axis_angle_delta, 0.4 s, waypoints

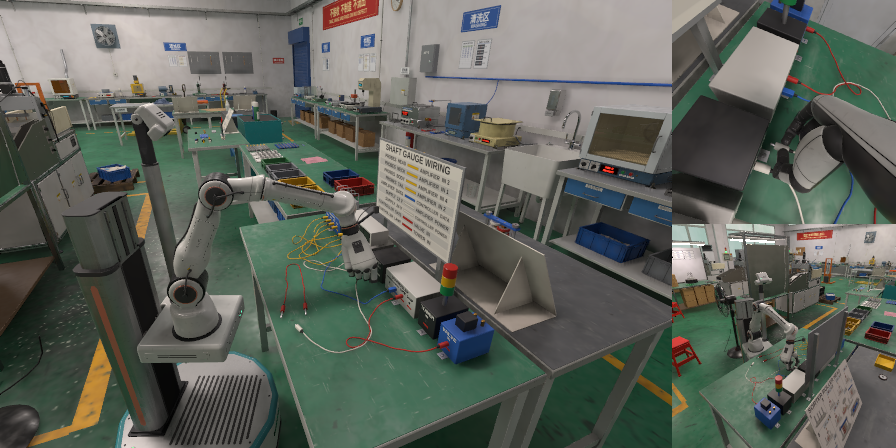R 690 94 852, 16 38 -91, 26 -90 -34, 0, tips 24 51 154, 26 80 157, 9 64 88, -14 61 79, -31 60 72. Base. Camera 557 -963 1554, 1 91 -42, 100 -1 0

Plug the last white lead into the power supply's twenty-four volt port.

position: 1.2 0.5 0.2; rotation: -0.91 0.07 -0.41 1.2; thumb: 0.1 0.8 -0.3; index: 0.2 -0.8 -0.4; middle: 0.0 0.0 0.1; ring: 0.0 0.0 0.0; little: 0.1 0.0 0.0
base: 0.0 0.0 0.0
